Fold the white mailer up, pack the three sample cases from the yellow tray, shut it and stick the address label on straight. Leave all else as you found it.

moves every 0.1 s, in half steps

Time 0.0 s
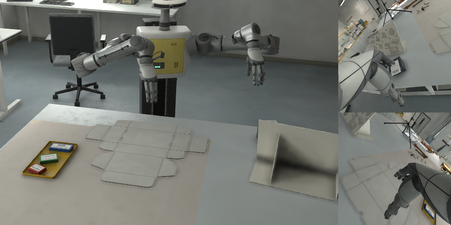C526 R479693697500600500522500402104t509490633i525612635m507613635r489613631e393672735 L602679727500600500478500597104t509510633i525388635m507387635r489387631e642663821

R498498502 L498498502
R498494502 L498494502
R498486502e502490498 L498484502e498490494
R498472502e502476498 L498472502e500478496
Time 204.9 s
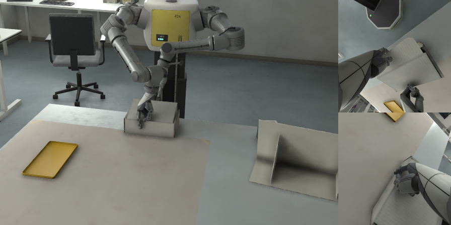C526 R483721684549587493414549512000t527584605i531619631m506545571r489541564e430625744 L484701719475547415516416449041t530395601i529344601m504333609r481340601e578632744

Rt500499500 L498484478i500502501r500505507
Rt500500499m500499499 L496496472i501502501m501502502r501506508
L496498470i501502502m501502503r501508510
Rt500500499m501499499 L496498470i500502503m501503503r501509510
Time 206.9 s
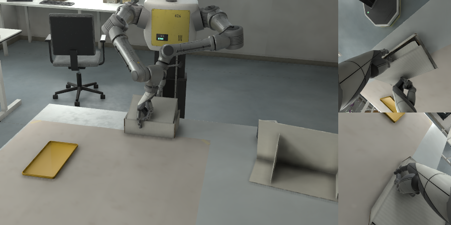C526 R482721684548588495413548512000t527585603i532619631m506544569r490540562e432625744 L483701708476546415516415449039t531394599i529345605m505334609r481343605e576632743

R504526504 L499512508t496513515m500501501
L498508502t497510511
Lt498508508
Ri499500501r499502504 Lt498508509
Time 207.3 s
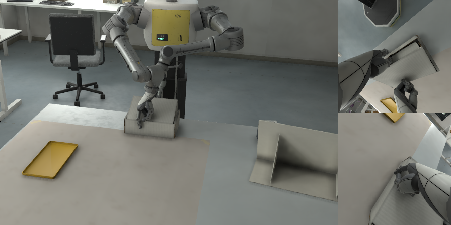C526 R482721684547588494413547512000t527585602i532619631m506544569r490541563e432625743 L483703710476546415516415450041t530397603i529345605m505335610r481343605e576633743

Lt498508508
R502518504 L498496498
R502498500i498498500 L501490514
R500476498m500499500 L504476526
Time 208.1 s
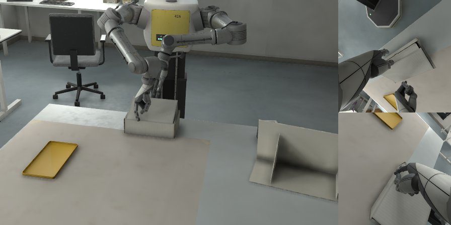C526 R478708684549587493414549512000t527585602i530618631m506543570r489541565e425615745 L486688714476546414516415450047t528403609i529345605m505335610r481343605e580625744

R424420524 L525434460t502493493
R418432528 L522456448t501495495
R409448535 L510486443e508496503
R402460543e421462542 L500510446
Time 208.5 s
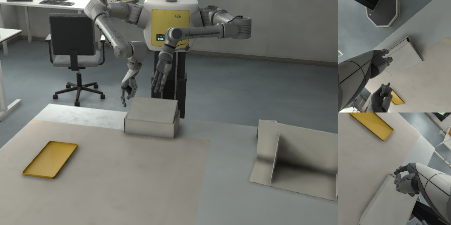C526 R461694690549587492414550512000t527585602i531619631m506543570r489541564e407603752 L490679704476546415516415449040t530396602i529345605m505335610r481343605e584620746

R398468546 L494522449
R408472543 L493524459
R446486530 L497526484
L502528504
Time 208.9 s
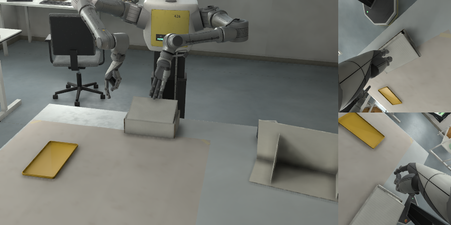C526 R443689698550586492414550512000t527585602i531619631m506543570r489541564e392597762 L488684695476546415516415450039t530395601i529345605m505335610r481343605e582624745

R504500502 L507528515
L509530515
L505530512m501499499
L501530512m502498498
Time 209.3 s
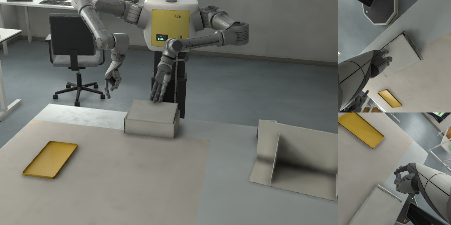C526 R443689698549587493414550512000t527585602i531619631m506543570r489541564e393597762 L489690697476546414516415450039t530395601i529345605m503336611r481343605e582627745

L501528512
L501528510
L504522506m501498497
L504518504m501497497
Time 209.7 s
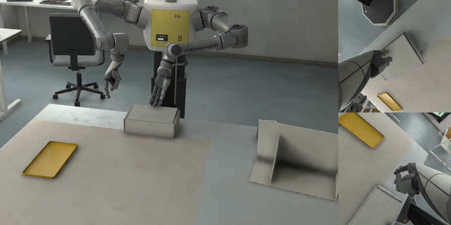C526 R443689698549587493414550512000t527585602i531619631m506543570r489541564e393597762 L489696699476546414516415450039t530395601i529345605m505335611r481343605e582631745

L502518504
L502514504m501497497
L502492502m501500499
L500472498m501501500
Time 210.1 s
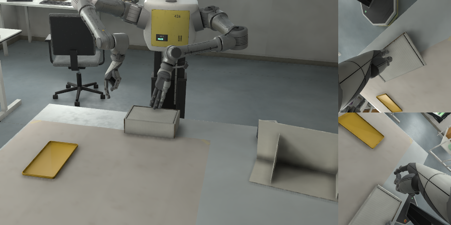C526 R443689698549587493414550512000t527585602i531619631m506543570r489541564e393597762 L489698699476546415516415450040t530395601i529345605m505333609r481343605e582632745

L500460496m500500499
L500458496m499500500
L500452496
L500442494
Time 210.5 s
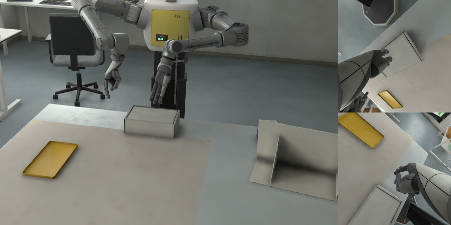C526 R443689698549587493414550512000t527585602i531619631m506543570r489541564e393597762 L489690697476546415516415450040t530395601i529345605m505334610r481343605e582627745

L501432492e502462502
L501434492
L500458496
hold
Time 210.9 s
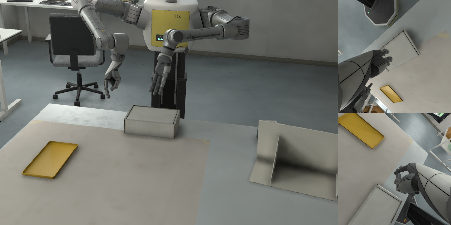C526 R443689698549587493414550512000t527585602i531619631m506543570r489541564e393597762 L489678696476546415516415450039t530395601i529345605m504334610r481343605e582620745

hold
hold
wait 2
R502496504
hold
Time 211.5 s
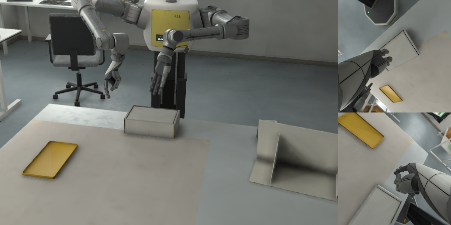C526 R443689698549587493414550512000t527585602i531619631m506543570r489541564e393597762 L489678695476546414516415450039t530395601i529345605m504334610r481343605e582620745

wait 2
Lt499504504i499502503m500502502
Lt494526522i495512513m499524518r500512511
Lt487562535i491527523m499582521r502554525
Lt481597529i489537524m501610484r506599503
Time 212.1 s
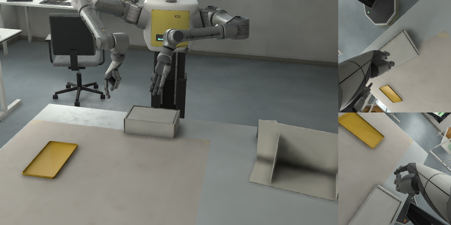C526 R443689698549587493414550512000t527585602i531619631m506543570r489541564e393597762 L489678695476546414516415450042t525419622i524357617m503365631r481360619e582620745

R502498502 Lt485586513i492527516m503588452r508597462
Li496518508m502539450r506557443
Lt496527495i499507503m501507476
hold
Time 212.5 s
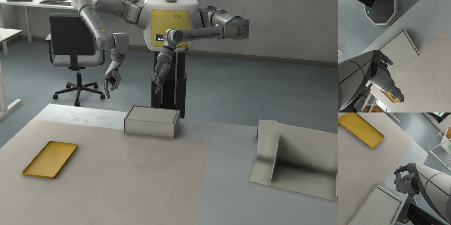C526 R443689698549587493414550512000t527585602i531619631m506543570r489541564e393597762 L489678695476546414516415450068t510504635i516386634m506453582r489456575e582620745

Lt499504499r500500496
L528504506498500500500t501497500i500504501m500500499
L569516511496498496500t501492500i500507501
L601524518496496494500t502490500i500510501
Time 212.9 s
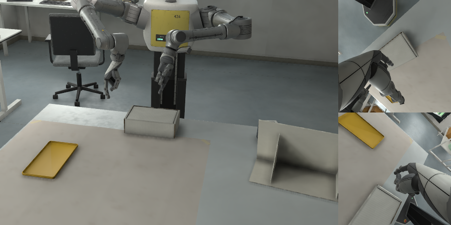C526 R443689698549587493414550512000t527585602i531619631m506543570r489541564e393597762 L495679696477545414515414451066t510505634i516392635m506453580r489456572e588621747

L611526519496494496500t502490500i500510500
L609526518496494496500t502490500i500510500
L605526518496494494500t502489500i500510500e571500538
L603528518496494494500t502489500i500510500
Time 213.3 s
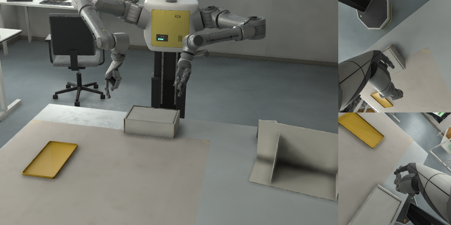C526 R443689698549587493414550512000t527585602i531619631m506543570r489541564e393597762 L518685700482543412514412454047t512492634i516405635m506453580r489456572e606621755

L601526516496494494500t502489500i500511500
L605528516496494494500t502489500i500511500
L605526516496494494500t502491500i500511500
L605526518494496494500t501493500i500511500e562498557
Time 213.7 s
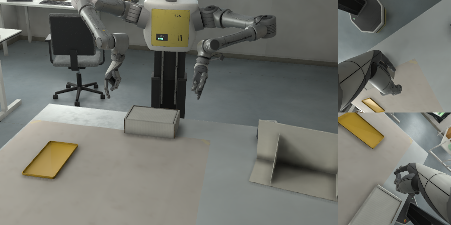C526 R443689698549587493414550512000t527585602i531619631m506543570r489541564e393597762 L540691703487541410512410457027t514479634i516418636m506453580r489456572e621622766

L603526518494496494500t501494500i500507500e558494559
L603526516496494494500t501494500i500505500e550496556
L603524516496494494500t500498500i499504500
L603524516496494494500t500498500
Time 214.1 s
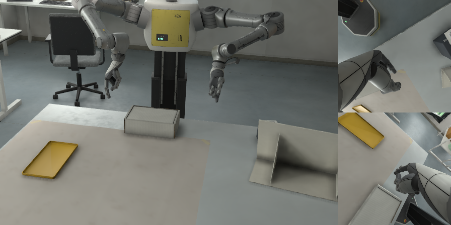C526 R443689698549587493414550512000t527585602i531619631m506543570r489541564e393597762 L562697706492538408510408461017t515472634i517426636m506453580r489456572e633621780

L603528518496494494500t500498500i500505499
L603526518494494494500t501487497i502514496m500500498r500500497
L603526518494494494500t500499500i500501500m500500501r500501500e532490557
L601524518496496494500t500495499i501505499m500500499r500500499
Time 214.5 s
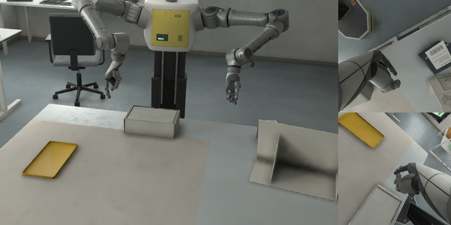C526 R444689698549587493414550512000t527585602i531619631m506543570r489541564e393597762 L585703709497536407507407464005t516465633i517436633m507453579r489456570e642620793

L601524516496496494500t499505502i499493502m500500501r500500501
L603526516496494494500r500500501
L603526516494494494500r500500501
L601526518494494494500
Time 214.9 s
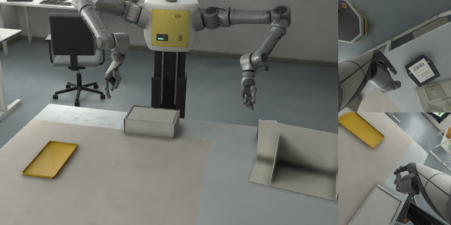C526 R444689698549587493414550512000t527585602i531619631m506543570r489541564e393597762 L607708712502533406504406467012t515470634i517429635m507453580r489457571e647618805

L601526518496494494500
L575518514498496496500e506494521
L533506509498498498500e500496502
hold
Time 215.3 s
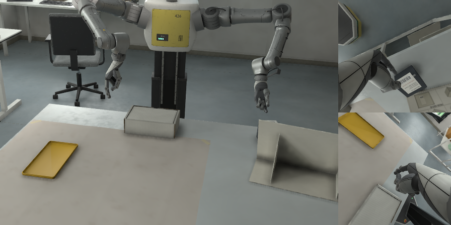C526 R444689698549587493414550512000t527585602i531619631m506543570r489541564e393597762 L623713714505531405503405469013t515470635i517429635m507453580r489457571e649617810

hold
hold
hold
hold
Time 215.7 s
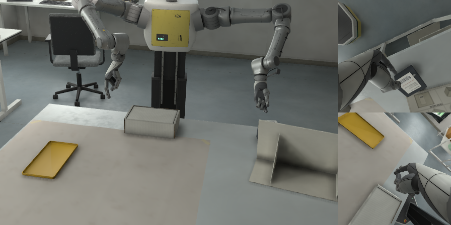C526 R443689698549587493414550512000t527585602i531619631m506543570r489541564e393597762 L623712714505531405502405469013t515470635i517429635m507453580r489457571e649617810

L496498502
hold
hold
L496500500
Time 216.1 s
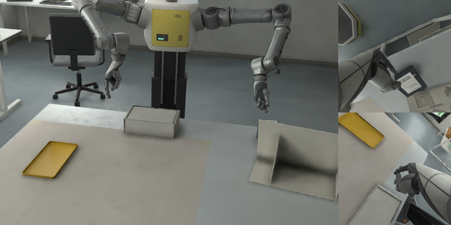C526 R444689698549587493414550512000t527585602i531619631m506543570r489541564e393597762 L623713714505531405502405469013t515470635i517429635m507453580r489457571e649617810

L497518492
L500536480
L500540472
L500534468500502500500
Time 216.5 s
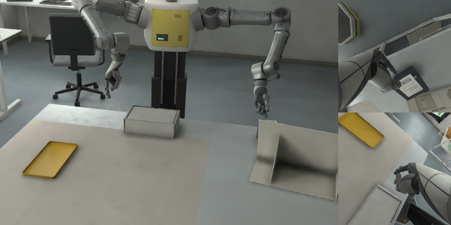C526 R444689698549587493414550512000t527585602i531619631m506543570r489541564e393597762 L623719710505531405502405469013t515470635i517429635m507453580r489457571e648622805

L500522470
L500512474
L498502478
L498500478
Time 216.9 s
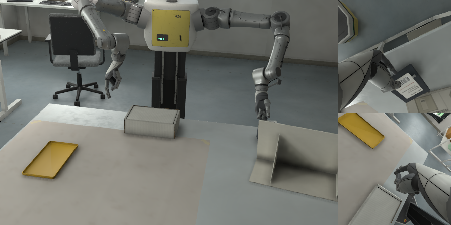C526 R444689698549587493414550512000t527585602i531619631m506543570r489541564e393597762 L623723703504531405502405469013t515470635i517429635m507453580r489457571e646625800

L500498476
L500500476
L497498486
hold
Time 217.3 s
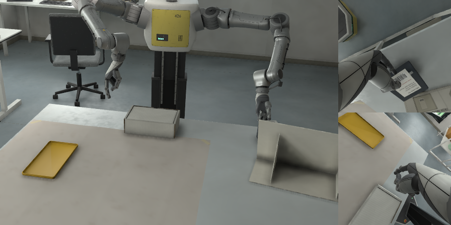C526 R444689698549587493414550512000t527585602i531619631m506543570r489541564e393597762 L623723698504531405502405469013t515470635i517429635m507453580r489457571e644627797

hold
hold
Lt501496500i500501500
Lt501493500i500505500
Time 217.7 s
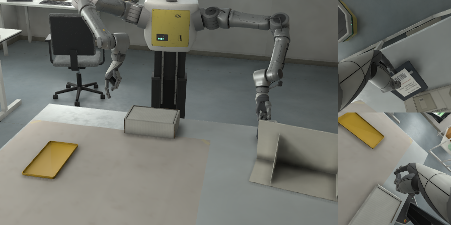C526 R444689698549587493414550512000t527585602i531619631m506543570r489541564e393597762 L623723699504531405502405469012t515469635i517429635m507453580r489457571e644627797

hold
L498498502t501494500i500505500
Lt501495500i500505500
Lt501495500i501505500
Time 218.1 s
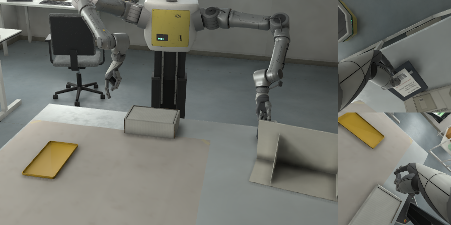C526 R444689698549587493414550512000t527585602i531619631m506543570r489541564e393597762 L623723698504531405502405469001t516462635i517435636m507453580r489457571e644627797

Lt501495500i501505500
Lt501495500i501505500
Lt501495500i500505500
Lt500500499i500505500
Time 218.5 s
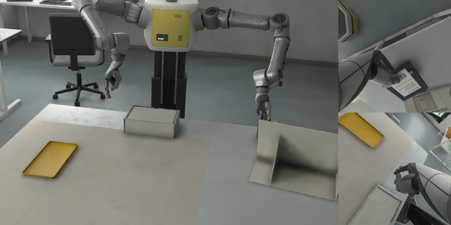C526 R444689698549587493414550512000t527585602i531619631m506543570r489541564e393597762 L623723698504531405502405469000t517458635i518441636m507453580r489457571e644627797

Lt501491497i501507497m500500499r500500499
Lt502479491i503518491m500500497r500500497
Lt504467484i506528484m500500496
Lt504466482i506530482r500500497
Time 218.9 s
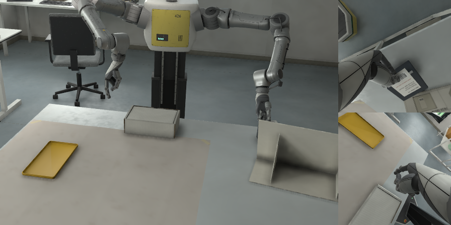C526 R444689698549587493414550512000t527585602i531619631m506543570r489541564e393597762 L623723698504531405502405469000t518455634i518444635m507453577r489457569e644627797

Lt504467483i506529483m500500497r500500497
L500498506t504468484m500500497r500500497
L499490510t504468484m500500497r500500497
L499480514t504468484m500500497r500499497e500484502
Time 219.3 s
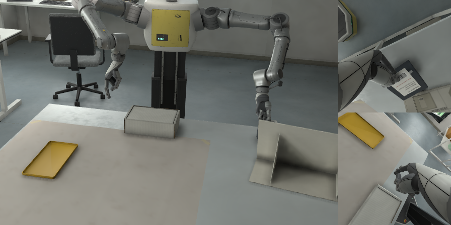C526 R443689698549587493414550512000t527585602i531619631m506543570r489541564e393597762 L623722698504531405502405469000t518454634i518444635m507453574r489457565e644626797

L498468524t504468484m500500497r500499497
L496458532t504468484m500500497r500499497
L495456536t504468484m500500497
L495456536t504468484m500499497r500499498
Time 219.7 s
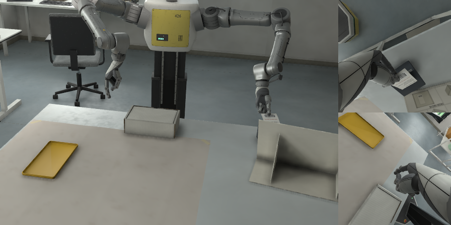C526 R444689698549587493414550512000t527585602i531619631m506543570r489541564e393597762 L623715704505531405502405469000t518454634i518444635m507453570r489455562e646621803

L495456534t504468484
L496460532t504468484r500498499
L496474522t504468484m500499499
Lt504468484
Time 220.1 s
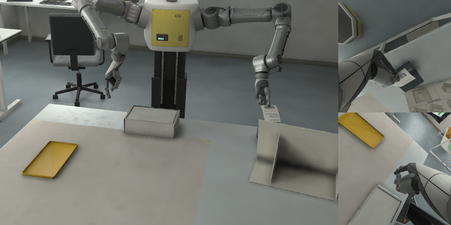C526 R444689698549587493414550512000t527585602i531619631m506543570r489541564e393597762 L623708710505531405502405469000t518454634i518444635m507452568r489453560e648616810

Lt504468484
Lt504468484i506530483
Lt504468484
Lt504468484
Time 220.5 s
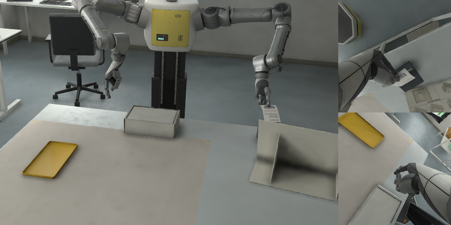C526 R444689698549587493414550512000t527585602i531619631m506543570r489541564e393597762 L623708710505531405502405469000t518454634i518444635m507451568r489453560e648616810

R502498504498500498500 L476494502t504468483
R512498503498498496500 L434488503500502500500t504468483
R518500499501496492500 L402484502502504498500t504468483
R518500497501496492500 L392482502502504498500t504468483e482508448
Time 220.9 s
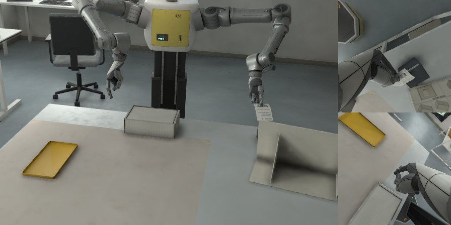C526 R446689698552585494415552511000t527585602i531619631m506543570r489541564e393598761 L612706710503531405501405469000t518454634i518444635m507451567r489453560e647617806

R516500499499498492500 L392484500502504500500t503469484
R520498500499498492500 L394484502502504500500t503469484
R520496502499496490500 L395484504504504500500t503469484
R520498502499496490500 L395484504502506500500t503469484e465514431
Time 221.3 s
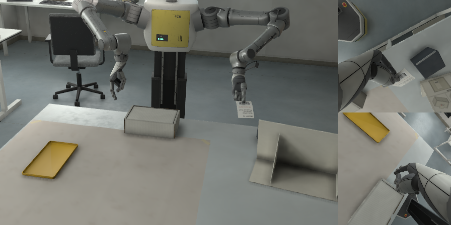C526 R451689697557582494418557509000t527585602i531619631m506543570r489541564e393600761 L589703710501533406500406467000t518454634i518444635m507451567r489453560e642619794

R520500502499496492500 L393486504502506500500t503469483
R520500500499496492500 L391486504502504500500t503469483
R520498500499498492500 L394488502502504502500t503469484
R520498500501498492500 L394488502502504502500t503469484e444518425
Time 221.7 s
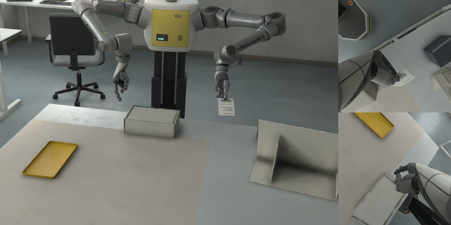C526 R456689696562579495422562506000t527585602i531619631m506543570r489541564e393601760 L567701710497535406500406465000t518454634i518444635m507451567r489453560e634623780

R520498502501496492500 L395488504502504500500t503469484e434514423
R520498502499496492500 L395490506502506500500t503469484e429516426
R520498502499498492500 L393492506502506500500t503469484e423518428
R522500502499498490500 L395496506502504500500t503469484e419520432
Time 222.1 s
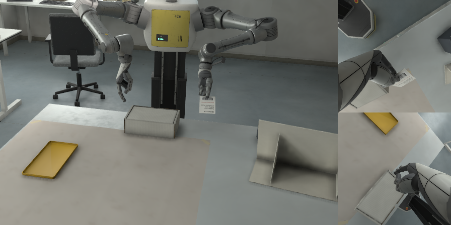C526 R460689696566575497425566505000t527585602i531619631m506543570r489541564e393603759 L544699711494536407499407464000t518454634i518444635m507451567r489453560e620626764

R522498500499496490500 L395498506502504500500t503469484e415520435
R520500500499496492500 L395506510502504500500t503469484e414528441
R520496500499496492500 L395506508502506502500t503469484e412522449
R522500502501496492500e509516491 L397508508t503469484
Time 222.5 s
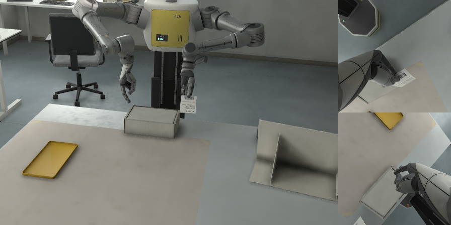C526 R465689696571571498429571502000t527585602i531619631m506543570r489541564e394606758 L522700712491537408498407463000t518454634i518444635m507451567r489453560e601630752

R522498502501498492500e509510491 L397504506502504500500t503469484
R522498500499498492500 L395502506502504500500t503469484
R522500500499496492500 L395504506504506500500t503469484
R522498500499496492500 L395500504t503469484
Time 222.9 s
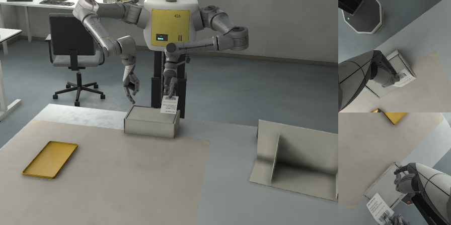C526 R470689695575566500434575500000t527585602i531619631m506543570r489541564e395607757 L499701712488539409496408461000t518454634i518444635m507451567r489453560e580634744

R524498502499498492500 L398498502502506502500t503469484
R524498502499498492500 L398498502502506502500t503469484
R520498502498498494500 L422498502t503469484
R510498501500498496500 L462498503t503469484
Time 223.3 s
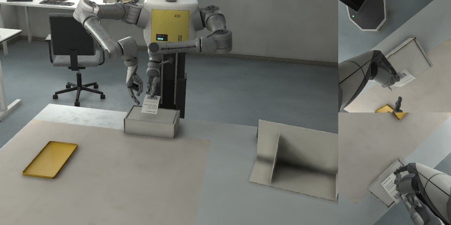C526 R474688695578562501438578499000t527585602i531619631m506543570r489541564e395610756 L478701712486541410496409459000t518454634i518444635m507451567r489453560e561637742

Lt503469484
Lt503469484
L506498502500502500500t503469484
Lt503469484
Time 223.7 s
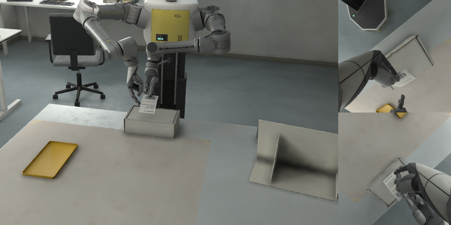C526 R475688695579562502438579499000t527585602i531619631m506543570r489541564e395610756 L477701712485541410496409459000t518454634i518444635m507451567r489453560e561637742

Lt503469484
Lt503469484
Lt503469484
L506498500t503469484
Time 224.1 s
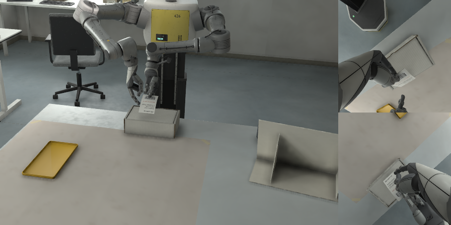C526 R474688695579561502439579499000t527585602i531619631m506543570r489541564e395610756 L477701712485541410495409459000t518454634i518444635m507451567r489453560e561637742

Lt503469484
Lt503469484
Lt503469484
Lt503469484
R504500502 L502502504t503469484
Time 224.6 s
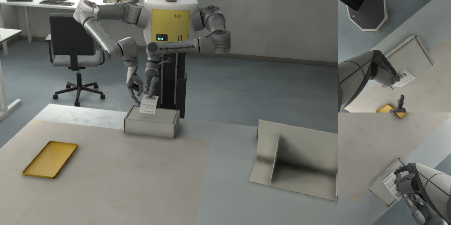C526 R474688695579562502439579499000t527585602i531619631m506543570r489541564e395610756 L478701712485541410495409459000t518454634i518444635m507451567r489453560e561637742

R512510503 L502516504t503469484
R520520504 L502530502t503469484
R524526502 L502538502500498500500t503469484
R524526502 L502536502t503469484
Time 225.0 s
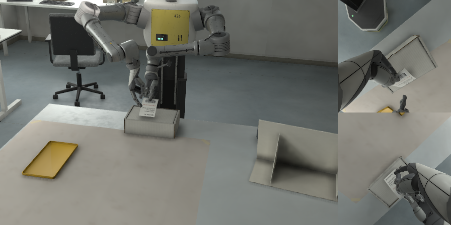C526 R478692695579561502439579499000t527585602i531619631m506543570r489541564e397613755 L477707712486541410495409459000t518454634i518444635m507451567r489453560e560640742

R522526502498498500500 L502530506t503469484
R522526504 L503526510t503469484
R524526504 L503522512t503469484
R522524504 L503518510t503469484
